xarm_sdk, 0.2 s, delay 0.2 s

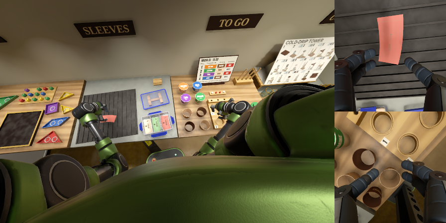R 312 -421 153, 12 -15 -98, -82 -58 -1, 40, tips 0 -29 145, 12 28 146, -12 28 147. L 512 363 87, 0 4 -100, 97 -26 -1, 51, tips 0 34 145, 12 -33 146, -12 -33 146. Base. Camera 91 -14 866, 40 -9 -91, -23 -97 0
right.set_servo_cartesian([312.3, -420.5, 152.9, -179.6, -11.1, -54.9])
right.set_gripper_position(269)
right.move_thumb(0.0, -29.2, 145.2)
right.move_index(11.5, 27.7, 146.4)
right.move_middle(-11.5, 27.9, 146.7)
left.set_servo_cartesian([511.9, 362.9, 86.8, -179.6, -2.5, 74.9])
left.set_gripper_position(341)
left.move_thumb(0.0, 34.5, 145.2)
left.move_index(11.5, -33.2, 146.5)
left.move_middle(-11.5, -33.2, 146.5)
base.move(0.0, 0.0, 0.0)

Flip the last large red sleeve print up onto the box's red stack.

right.set_servo_cartesian([312.1, -420.2, 153.1, -179.7, -11.1, -55.0])
right.set_gripper_position(271)
right.move_thumb(0.0, -29.7, 145.2)
right.move_index(11.5, 27.8, 146.3)
right.move_middle(-11.5, 28.4, 146.7)
left.set_servo_cartesian([518.8, 410.3, 77.8, -180.2, 0.5, 83.0])
left.set_gripper_position(347)
left.move_thumb(0.0, 35.1, 145.2)
left.move_index(11.5, -33.5, 146.5)
left.move_middle(-11.5, -33.5, 146.5)
base.move(0.2, 0.0, 0.0)
